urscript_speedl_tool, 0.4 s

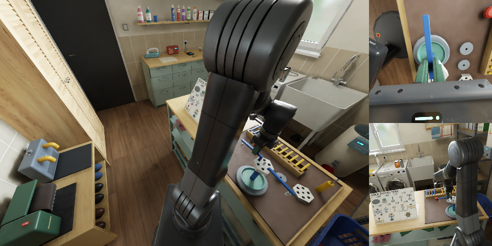R 334 502 350, 0 100 0, 87 0 49, 9. Base. Camera 712, 0 68 74, 100 0 0

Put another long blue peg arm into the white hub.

speedl(in_tool([-0.001, 0.002, 0.034, 0.00, 0.00, 0.02]), a=5)
rq_move(255)
set_base([0.000, 0.000, 0.000])
